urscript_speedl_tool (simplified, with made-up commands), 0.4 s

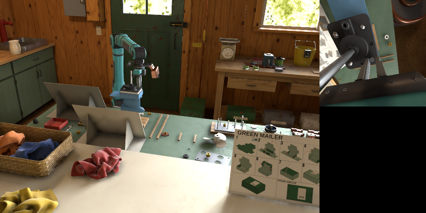R -130 683 1864, 0 100 0, 25 0 97, 17. Base. Camera 967, 1 41 91, 100 -2 0

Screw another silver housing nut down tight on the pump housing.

speedl(in_tool([0.002, 0.007, 0.001, 0.01, 0.00, -2.08]), a=5)
rq_move(215)
set_base([0.000, 0.000, 0.000])
